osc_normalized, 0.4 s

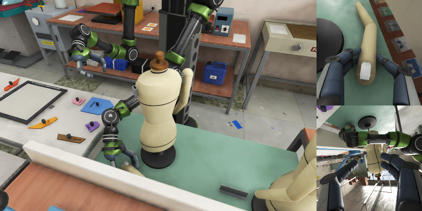R 505 -83 307, 11 90 -43, -98 18 12, 52, tips 0 -35 145, 12 34 146, -12 34 146. L 687 226 24, 5 72 -69, 100 -6 0, 28, tips 0 21 144, 12 -24 146, -12 -24 146. Base. Camera 971 550 742, -63 -41 -65, -55 84 1

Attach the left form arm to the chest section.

[0.386, 0.215, -0.019, 0.002, 0.002, 0.002, 0.17, 0.000, 0.000, 0.000, 0.000, 0.000, 0.000, 0.000, 0.000, 0.000, 0.015, -0.117, 0.325, -0.348, -0.084, 0.128, 0.78, 0.000, 0.000, 0.000, 0.000, 0.000, 0.000, 0.000, 0.000, 0.000, 0.000, 0.000, 0.000]
